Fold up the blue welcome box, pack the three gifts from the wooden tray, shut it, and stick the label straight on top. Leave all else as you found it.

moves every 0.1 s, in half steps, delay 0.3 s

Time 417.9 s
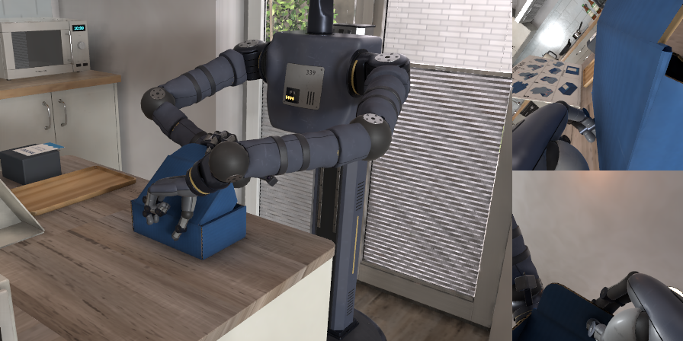C519 R478589527464497407511401499000t518547621i524560627m506558627r490541557l478541551e434579614 L457613495471596502579526445050t512486624i521421625m506420626r490460566l479461560e558570512

R488498489527500482500t500502499i500499499m499494498 Li504499501
R491504492526500483500t500501499i500499500m499494498 Li504499501
R493510496525500485500t499496500i499504500m499498498r500500501 Li504499501
R496516499526500483500t498487500i500509499m499504497r500500503l501499504 Lt502501501i504500500
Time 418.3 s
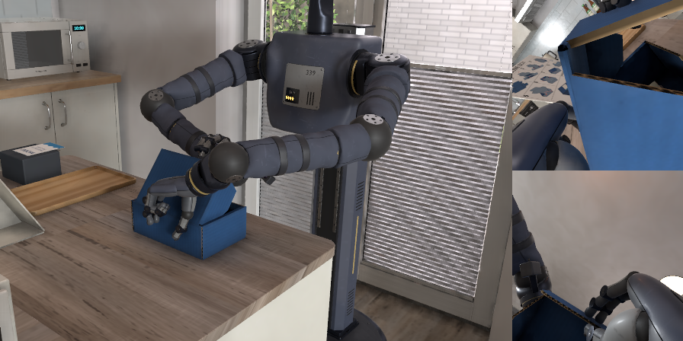C519 R475589524464513408501401485008t518540623i526561626m507564628r491540558l478540552e431578616 L457613495471596503579526444050t515485624i523421625m506420626r490460566l479461560e558570512

R496516499525500482500t498491500i498503498m499497496r500499504
R496514499523500483500t498484500i498506499m499501497r500500506l500500502e493488505
R496512499523502483500t499491501m499500498l500500502e493484502 Lt501500500
R494512500523502483500t500493501i500503501r499501503 Li503501500
